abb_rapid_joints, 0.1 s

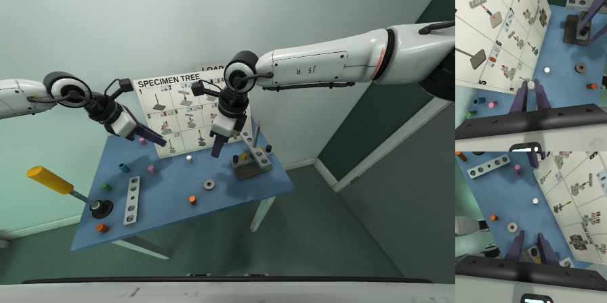R joints 106 15 -108 91 -74 62 -1, 477 32 931, 9 24 -97, 95 -30 1, 36. L joints 107 61 -115 104 -80 51 -11, 527 240 920, 31 -35 -89, -75 -66 0, 19. Torso joints 342. Base. Head 0 50. Camera 147 0 1307, 65 0 -76, 0 -100 0
T_ROB_R: MoveAbsJ [106.3,14.8,-108.1,90.8,-74.3,61.7,-1.1], vmax, fine, tool0;
T_ROB_R: g_MoveTo 35.7;
T_ROB_L: MoveAbsJ [106.9,61.2,-114.6,103.8,-79.6,51.5,-10.5], vmax, fine, tool0;
T_ROB_L: g_MoveTo 18.7;
Set_torso [342.1];
Set_base [0.0,0.0,0.0];
Set_head [-0.1,49.8];

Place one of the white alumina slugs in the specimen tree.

T_ROB_R: MoveAbsJ [107.0,10.3,-109.7,97.0,-77.5,57.3,10.8], vmax, fine, tool0;
T_ROB_L: MoveAbsJ [106.4,56.2,-113.2,105.3,-79.3,49.6,-8.4], vmax, fine, tool0;
T_ROB_L: g_MoveTo 12.7;
Set_torso [343.5];
